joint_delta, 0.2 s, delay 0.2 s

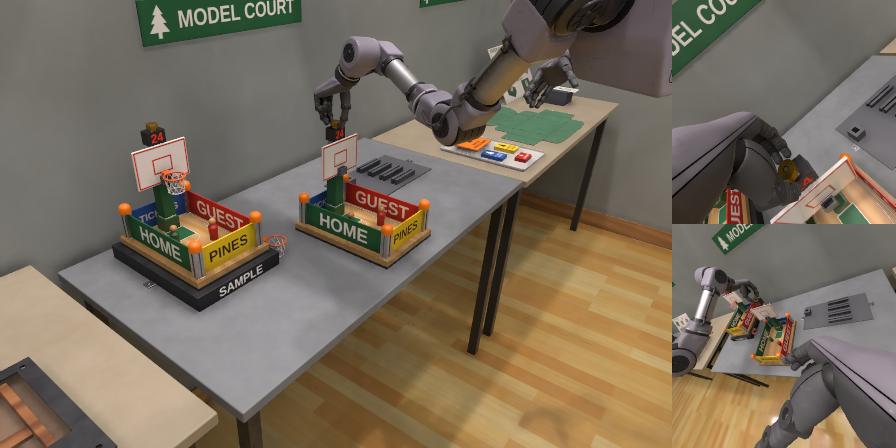R joints 1 50 128 97 -82 44, 349 -213 410, -57 67 -48, 82 38 -43, 96, tips 15 -12 123, 26 105 124, 5 106 125, -16 106 122, -40 102 103. L joints 34 -5 76 -13 -75 13, 660 249 313, 0 -1 -100, -98 -21 1, 33, tips 15 -22 124, 23 -71 126, 5 -71 126, -11 -40 65, -27 -38 59. Torso joints 662. Base. Camera -505 947 753, 75 -45 -49, -51 -86 1

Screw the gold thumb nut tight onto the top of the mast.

R499501500500501500500t500500500i500500500r500500500 L546444367247453889501t500501500i500500500m500500500r500500501l500500500 B500500500
